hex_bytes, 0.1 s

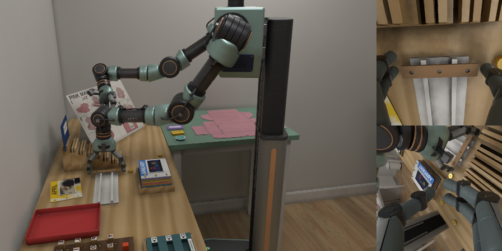R -334 458 1438, 29 65 -70, -55 71 44, 11, tips 0 -14 146, 12 13 147, -12 14 147. L -339 643 1304, -3 100 9, 99 2 10, 118, tips 0 68 145, 12 -66 147, -12 -67 147. Base. Camera 668, 0 33 94, 100 1 0

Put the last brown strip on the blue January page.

800800800800800800EAD800800800800800800800800800800800800800800800258800800800800800800800800800800800800
